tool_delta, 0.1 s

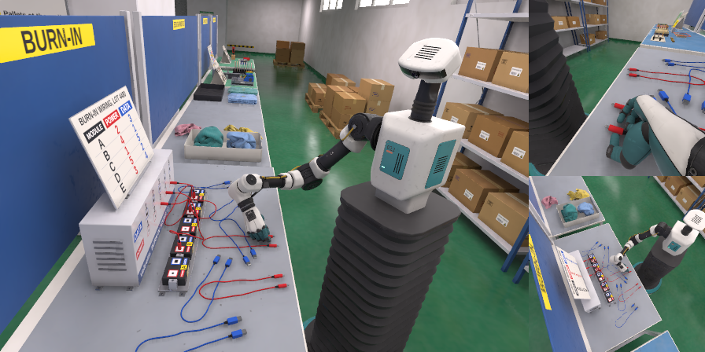R 78 767 1009, 54 84 6, 12 0 -99, 11, tips 17 29 106, 18 65 108, 7 44 74, -10 40 66, -21 39 59. Base. Camera 1619, 3 44 90, 100 -8 0

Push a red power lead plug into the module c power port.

R497500505500500500499t500500500i500500500m500500500r500500500l500500500 B500500500
